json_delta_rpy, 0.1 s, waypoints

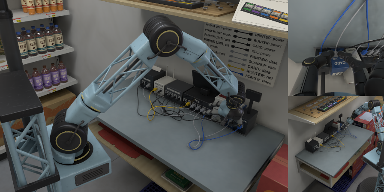R 853 -125 84, 40 29 -87, -33 93 16, 8, tips 0 -17 176, 30 126 155, 0 14 178, -30 127 155. Base. Camera -126 -818 851, 47 73 -49, 85 -53 2

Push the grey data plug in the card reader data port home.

{"arm": {"position": {"x": 7.9, "y": 5.3, "z": -12.1}, "rotation": {"roll": -0.1, "pitch": -0.1, "yaw": -0.1}, "grip": 0.06, "thumb": {"thumb_x": 0.0, "thumb_y": -0.1, "thumb_z": -0.2}, "index": {"index_x": 0.0, "index_y": 0.0, "index_z": -0.1}, "middle": {"middle_x": 0.0, "middle_y": -0.7, "middle_z": -0.1}}, "base": {"forward": 0.1, "left": 0.0, "turn_left": 0.0}}
